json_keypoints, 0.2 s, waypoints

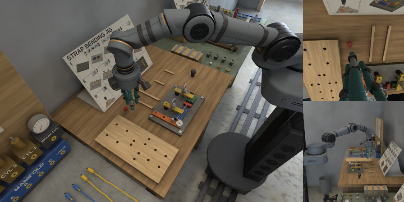R 636 307 90, -2 -1 -100, 49 -87 0, 31. Base. Camera 355 756 741, 25 -58 -77, -93 -37 -2
{"arm": {"points": [638.6, 308.0, 210.0, 624.1, 329.3, 90.0, 648.9, 285.0, 89.9]}, "base": [0.0, 0.0, 0.000]}

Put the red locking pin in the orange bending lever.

{"arm": {"points": [665.6, 305.5, 206.0, 655.2, 329.4, 86.1, 679.3, 284.6, 85.9]}}
